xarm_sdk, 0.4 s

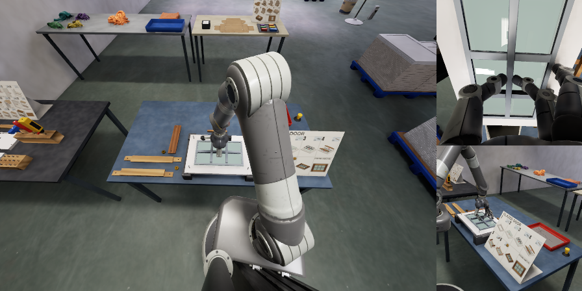R 466 254 904, 0 0 -100, 99 16 0, 8, tips 0 -16 175, 30 94 176, 0 15 177, -30 95 177. Base. Head 11 57. Camera 9 170 1681, 53 10 -84, 19 -98 0
arm.set_servo_cartesian([466.0, 253.5, 904.2, 179.9, -0.1, 99.4])
arm.set_gripper_position(42)
arm.move_thumb(0.0, -15.8, 175.4)
arm.move_index(30.3, 94.1, 175.9)
arm.move_middle(0.0, 15.0, 177.1)
arm.move_ring(-30.3, 94.6, 176.5)
base.move(0.0, 0.0, 0.0)
head.move(11.1, 57.0)

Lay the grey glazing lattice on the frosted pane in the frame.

arm.set_servo_cartesian([465.3, 253.5, 904.5, 179.8, -0.1, 99.4])
arm.set_gripper_position(50)
arm.move_thumb(0.0, -17.4, 175.4)
arm.move_index(30.3, 94.2, 175.8)
arm.move_middle(0.0, 16.9, 177.2)
arm.move_ring(-30.3, 94.2, 176.7)
head.move(11.1, 57.1)
